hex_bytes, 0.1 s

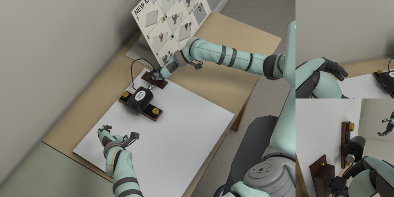R 27 1273 1021, -61 68 41, -55 0 -83, 13, tips 13 20 104, 13 54 105, 6 38 52. L -100 1183 702, 34 70 63, 88 0 -48, 50, tips 13 -8 104, 18 -70 105, 4 -71 105. Base. Camera 1336, 0 82 58, 100 0 0

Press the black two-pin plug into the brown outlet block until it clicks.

800800800800800800FFF8008008008008008008008008008008008008008008005F6800800800800800800800800800800800800
